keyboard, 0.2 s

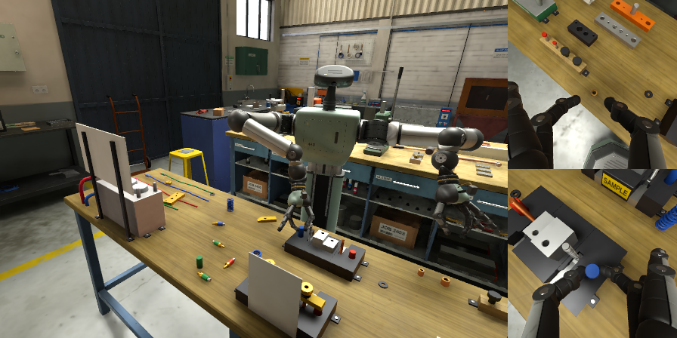R 199 577 890, 4 81 -58, -99 -4 -13, 16, tips 0 -17 144, 23 89 140, 0 16 146, -23 82 144. L 661 465 721, -1 82 -57, -100 0 1, 35, tips 0 27 145, 23 -102 129, 0 -26 146, -23 -102 129. Base. Camera 655, 1 35 94, 100 -2 0

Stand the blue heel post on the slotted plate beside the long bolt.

R> f1 x15 thumb 0 -8 4 middle 0 13 6 ring 0 -3 3 L> a19 w7 e3 z5 thumb 0 2 0 middle 0 -3 0
